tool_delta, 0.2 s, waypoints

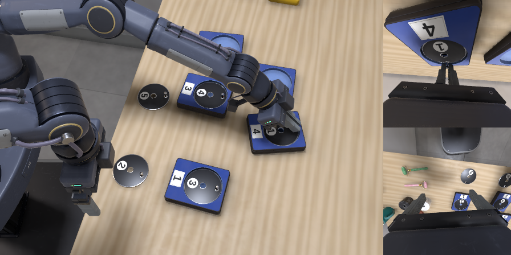R -184 649 279, 0 100 0, 1 0 100, 110. L 239 844 503, 65 74 -15, 22 0 98, 6. Camera 887, -2 86 51, 100 2 0

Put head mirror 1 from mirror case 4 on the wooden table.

R500500500500500500500 L486500482500501501494
